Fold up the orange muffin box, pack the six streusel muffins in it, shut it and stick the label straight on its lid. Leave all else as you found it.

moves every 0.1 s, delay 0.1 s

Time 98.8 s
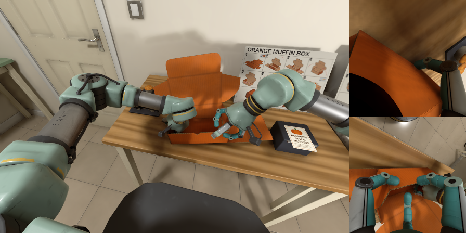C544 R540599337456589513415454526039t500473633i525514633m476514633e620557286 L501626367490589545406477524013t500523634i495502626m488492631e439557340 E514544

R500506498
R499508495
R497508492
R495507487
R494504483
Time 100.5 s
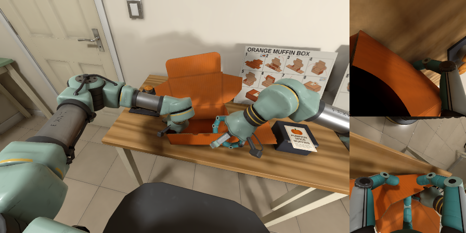C544 R538601329456589513415454526042t500472633i525514633m474514633e621559283 L502626367494589546406479528012t500521633i494500626m488491631e436558340 E514544

R494474504500500499500m505499497
R495464506498499496500
R498458512496497492500m499500501
R507465522491495485500m497500502
R516476530487493478500
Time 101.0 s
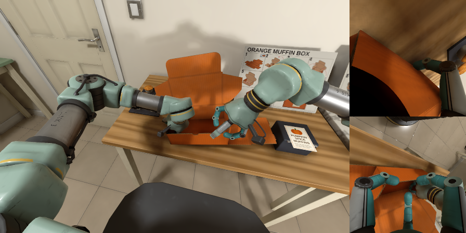C544 R537590332460591511413459525039t500472632i525514633m478513631e618552287 L502626367494589546406479528012t500521633i494500626m488491631e437558340 E514544

R523486534485492474500
R524492533484492472500
R520499527485492473500
R513505519486493474500
R507506511490495481500
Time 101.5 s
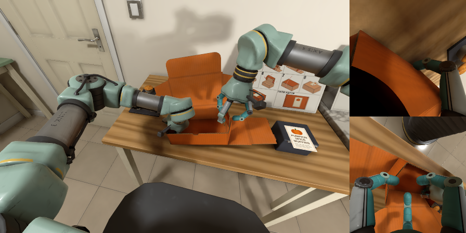C544 R547587344495599486402498519040t500472632i525514633m476513632e597530300 L502626367494589546406479528012t500521633i494500626m488491631e437557340 E514544

hold
hold
hold
hold
hold
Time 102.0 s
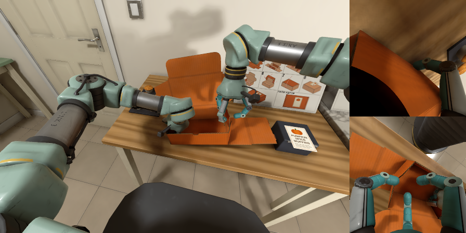C544 R548588345506598482402509517040t500472632i525514633m476513632e591527303 L502626367494589546406479528012t500521633i494500626m488491631e437557340 E514544

hold
hold
R499499498
R498499498
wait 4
R502506499500499500500
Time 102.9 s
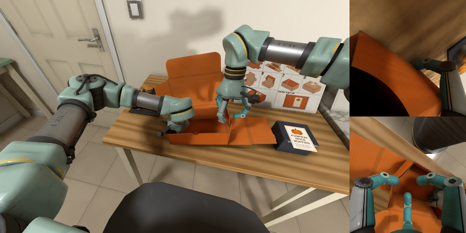C544 R548588345506598482402509517040t500472632i525514633m476513632e591527303 L502626367494589546406479528012t500521633i494500626m488491631e437557340 E514544

R505513499
R508522499
R509528499
R509531498
R507530498
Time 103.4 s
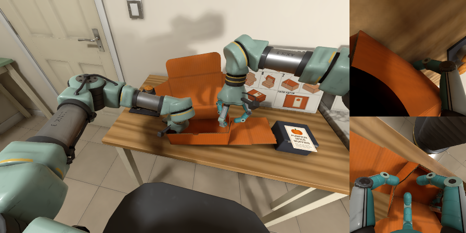C544 R550596345506598482402509516040t500472632i525514633m476513632e593533303 L502626367494589546406479528012t500521633i494500626m488491631e437558340 E514544

R506526498
R504520499
R503513499
hold
hold
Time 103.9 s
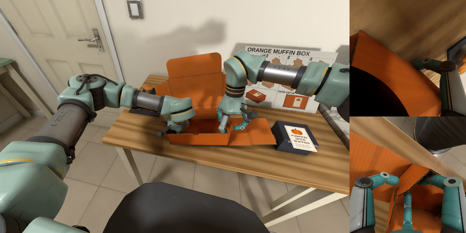C544 R552604345505598481402509516039t500472632i524514633m476513632e595538303 L502626367493589546406479528012t500521633i495500626m488491631e437557340 E514544

hold
hold
Rt500505500i497497500m504498500
Ri496497500
Rt500505500i496497500m504498500
Rt500503500i496498500m504498500
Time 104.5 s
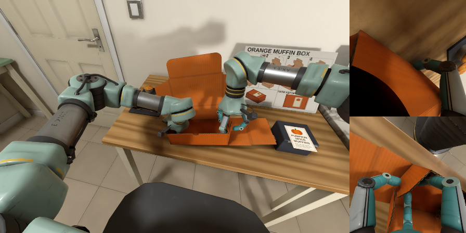C544 R552604344506598481402509516031t500477632i521512633m480512632e595538303 L502626367493589546406479528012t500521633i495500626m488491631e437557340 E514544

Rt500503500i496498500m504498500
Rt500503500i496498500m504498500
Rt500503500i496497500m504498500
Rt500503500i496497500m504498500
Rt500504500i496497500m504498500
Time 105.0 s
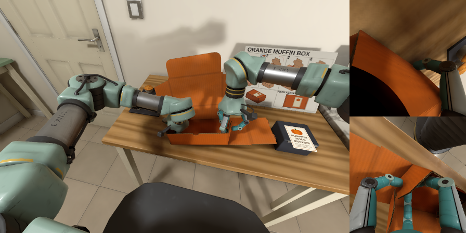C544 R552604345506598482402509516019t500481633i515508633m485509633e595538303 L502626367494589546406479528012t500521633i495500626m488491631e437557340 E514544

Rt500504500i495498500m504497500
Rt500504500i495498500m504497500
Rt500504500i495498500m504497500
Rt500505500i496497500m504498500
Rt500499500i495497500m505498500
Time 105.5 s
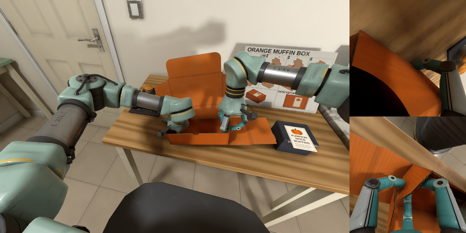C544 R552604345506598482402509516007t500487633i509506633m491505633e595538303 L502626367494589546406479528012t500521633i495500626m488491631e437557340 E514544

Rt500499500m505498500
Ri495496499m505497500
Rt500506497i495496495m504498496
Rt500510494i490494490m508496491
Rt500512492i487492487m512494488
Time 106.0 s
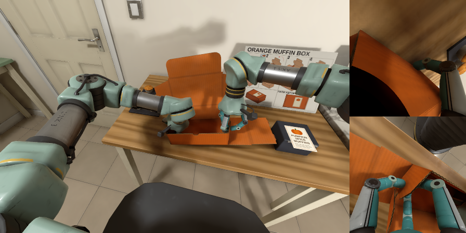C544 R552604345506598482402509516002t500487632i506504633m494503632e595538303 L502626367494589546406479528012t500521633i494500626m488491631e437557340 E514544

hold
Rt500510494
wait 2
R499501498500500501500 L497504498
R499504496500501501500 L497503498
R499507494500503502500 L497502499
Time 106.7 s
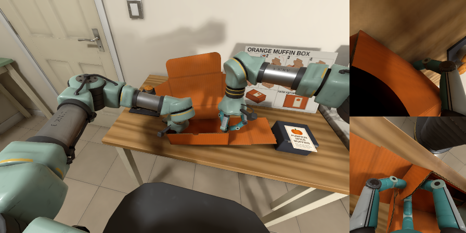C544 R552605344505598482402508516001t500488632i506505632m494503632e596538303 L502626367494589546406479528012t500521633i495500626m488491631e437557340 E514544

R499510491500504503500 L497501499
R499513489501505503500t500510493
R499515489501505503500
R498516489501505503500 L498501499
R498516489501505504500
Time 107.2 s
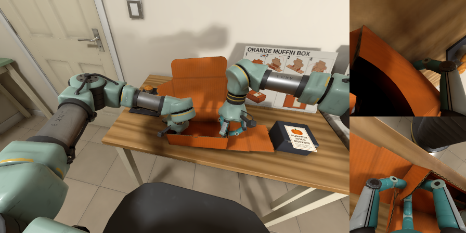C544 R552609341501598482403505522001t500488632i506504632m494503632e599542301 L501626367492588546406478527011t500521633i496500627m488490631e437557340 E514544

R497516489501505504500
R497515490501505503500
R498512492500504503500
R498510493500503502500
R499508497
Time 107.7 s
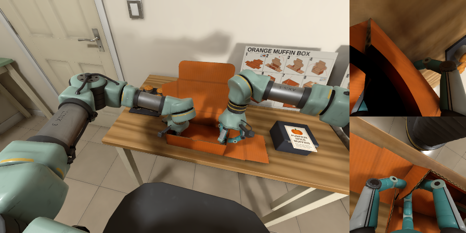C544 R551615338495599483404500528001t500488632i506504632m494503632e604549299 L501626367491588546406477526011t500522634i497500627m488491631e438557340 E514544

R499508499
R500507502
R501507503
R501507503
R501508503
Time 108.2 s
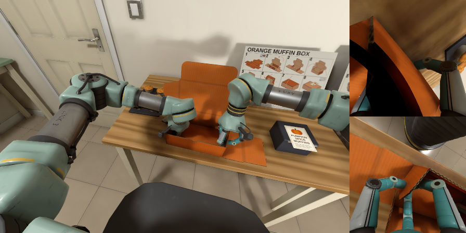C544 R551617338495598483404500529001t500489632i506504632m495504631e604550299 L501626367491588547406477525011t500523634i497501628m489491631e439557340 E514544

Rt500510494
hold
hold
hold
hold
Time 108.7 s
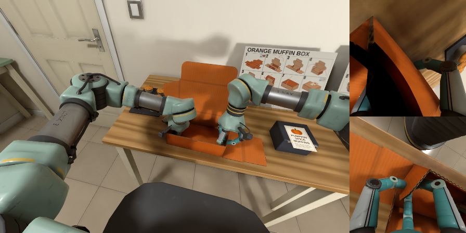C544 R551618339495598484404500529001t500489631i506504632m495504631e604551300 L501626367490588547406476525011t500523634i497501628m489491631e439557341 E514544

L499500499t500493496i501500501m501503498
L499499499m500502499
L499498499t500493497i502500502
L499497499
Lt500494497
L499497499
Li502500501m500501499
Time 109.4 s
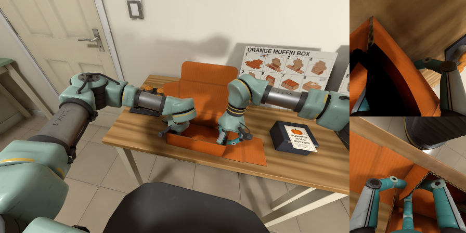C544 R551618339495598484404500529001t500489632i506504632m495504631e604551299 L501625367491588547406477525011t500523634i497501628m487492631e439557340 E514544

hold
Li502500501
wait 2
R500504499t500512493i485490487m514491488
R500505499t500512492i484490486m515491487
R501506499t500513492
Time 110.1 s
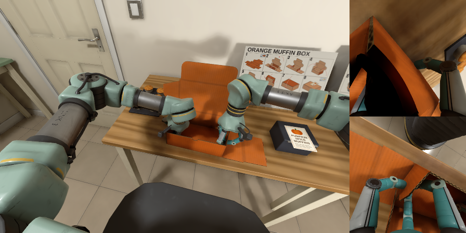C544 R551619339495599484404500529001t500489632i505504632m495504631e604551299 L501625367491588547406477525011t500523635i499500629m487492631e438557340 E514544

R500506499m515491486
R500506499
hold
hold
R500505498t500512492 L498502500t500493496i500501500m502501499
Ri484489485m515490486 L498505500500503498500t500492495i499502499m503502498
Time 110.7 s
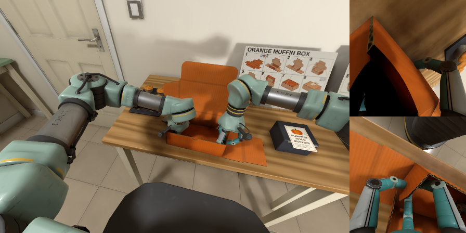C544 R551619339494598483404500529001t500489632i505505632m495504631e603551299 L501625367492588547406477526010t500523635i499500629m487492631e438557340 E514544

L498508500
L498511500
L498513500
L498515500
Lt500492496i499501500
